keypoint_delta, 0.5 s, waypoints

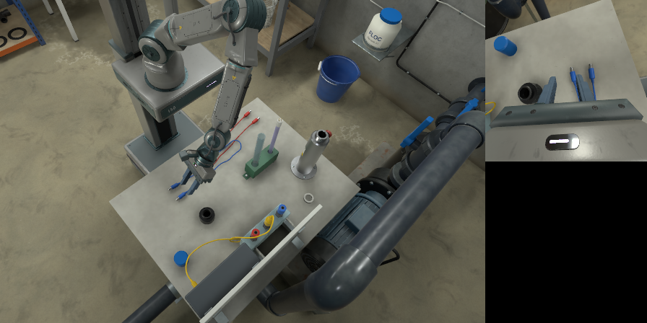R -117 988 412, -45 79 -42, -57 11 82, 36. Base. Camera 1867, 7 88 46, 100 -7 0

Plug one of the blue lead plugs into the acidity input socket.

R495531511488485490476472482 B500500500
